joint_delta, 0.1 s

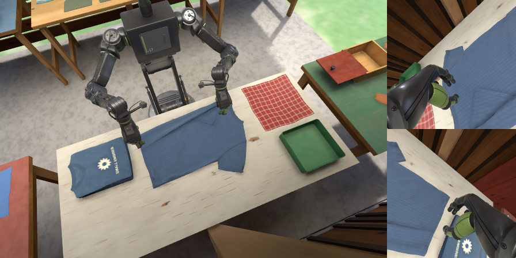R joints 71 36 -45 81 53 -96 30, 593 -257 253, -17 2 -98, 98 -2 -17, 37, tips 15 20 124, 24 73 125, 6 73 125, -10 40 66, -21 39 59. L joints 55 37 -42 99 43 -92 37, 552 209 178, -11 1 -99, -99 3 11, 28, tips 15 -27 124, 23 -69 125, 7 -70 125, -10 -40 65, -21 -39 59. Torso joints 442. Base. Camera 1057 -105 1138, -42 12 -90, 36 93 -4

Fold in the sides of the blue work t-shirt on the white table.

R500500500500500500500501t500500500i500500500m500500500r500500500l501500499 L444512472551455548540504t500504501i500499500m500498501r500500501l500500501 B500500500
